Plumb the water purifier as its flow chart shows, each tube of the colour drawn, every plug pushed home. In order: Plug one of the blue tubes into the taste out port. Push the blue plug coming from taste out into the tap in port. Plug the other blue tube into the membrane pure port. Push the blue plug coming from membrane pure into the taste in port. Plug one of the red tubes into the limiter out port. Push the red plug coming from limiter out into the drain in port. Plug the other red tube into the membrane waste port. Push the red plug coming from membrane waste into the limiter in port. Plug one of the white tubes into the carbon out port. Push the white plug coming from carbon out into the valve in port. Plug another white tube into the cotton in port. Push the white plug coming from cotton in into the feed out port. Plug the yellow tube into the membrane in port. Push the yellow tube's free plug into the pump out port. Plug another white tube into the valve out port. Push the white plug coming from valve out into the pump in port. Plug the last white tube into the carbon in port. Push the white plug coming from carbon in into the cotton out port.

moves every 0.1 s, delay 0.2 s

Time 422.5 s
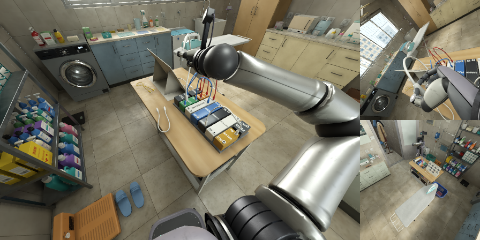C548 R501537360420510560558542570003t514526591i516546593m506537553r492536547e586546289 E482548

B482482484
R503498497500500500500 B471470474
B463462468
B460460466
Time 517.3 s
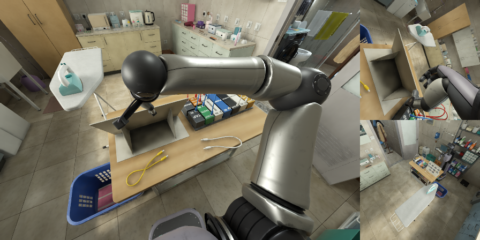C548 R475565321517597520434496575014t514521591i514558592m506537562r492534555e558534301 E482548

E494500
E479500
E462500
E457500
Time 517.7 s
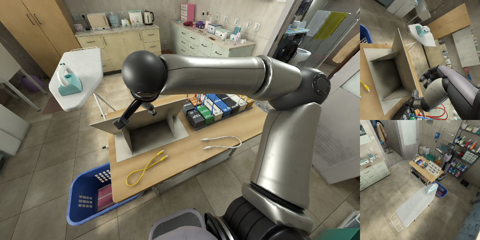C548 R474565321517597520433496574014t514521591i514558592m506537562r492534555e558534302 E481548

E468500
hold
hold
hold
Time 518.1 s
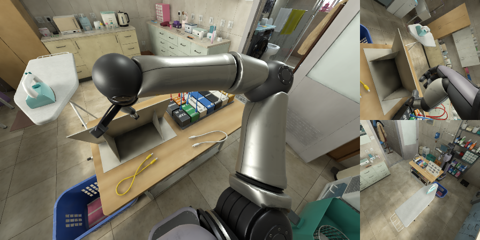C548 R461565316513597522422496563014t514521591i514558592m506537562r492534555e546534309 E473548

hold
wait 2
R499508499
R499519499
R499537500
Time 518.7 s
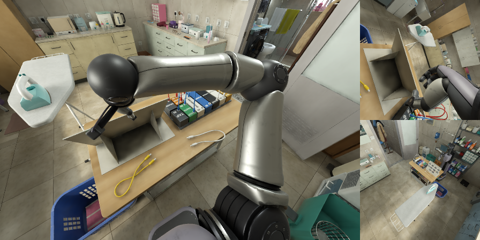C548 R460565316513597522422496562014t514521591i514558592m506537562r492534555e545534310 E472548

R499550500
R499561500
R499567500
R499569500e492525514
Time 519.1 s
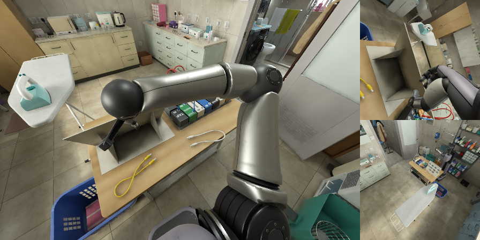C548 R460578316513597522422496562014t514521591i514558592m506537562r492534555e545537312 E472548

R499570499e489528515
R499570499e488531515
R499570500501500500500e486531514
R498569502501501499500e481532512
